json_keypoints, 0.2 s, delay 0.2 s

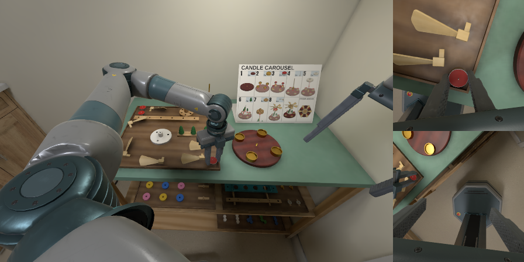R 454 -45 310, -10 25 -96, -20 -95 -22, 128. L 469 261 32, 0 0 -100, 88 -47 0, 36. Base. Head 40 43. Camera 119 54 571, 56 47 -68, 64 -77 0
{"right": {"points": [465.8, -74.3, 425.5, 468.4, 25.9, 326.4, 438.9, -115.3, 293.3]}, "left": {"points": [469.6, 261.4, 151.7, 494.2, 247.9, 31.7, 444.6, 274.3, 31.7]}, "base": [0.0, 0.0, 0.000], "head": [0.698, 0.749]}

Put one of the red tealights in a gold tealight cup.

{"right": {"points": [465.6, -74.2, 425.7, 468.1, 26.1, 326.6, 438.6, -115.2, 293.5]}, "left": {"points": [523.6, 244.7, 201.3, 532.4, 239.8, 81.3, 514.8, 249.2, 81.3]}}
